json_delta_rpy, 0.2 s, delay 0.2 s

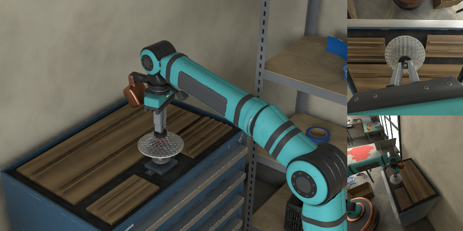R 644 -343 147, 0 0 -100, 17 98 0, 16. Camera 216 1048 1073, 23 -82 -52, -96 -26 -1

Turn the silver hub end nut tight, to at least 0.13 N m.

{"arm": {"position": {"x": -0.7, "y": -0.1, "z": -0.1}, "rotation": {"roll": 0.0, "pitch": 0.0, "yaw": -22.0}, "grip": 0.00}}
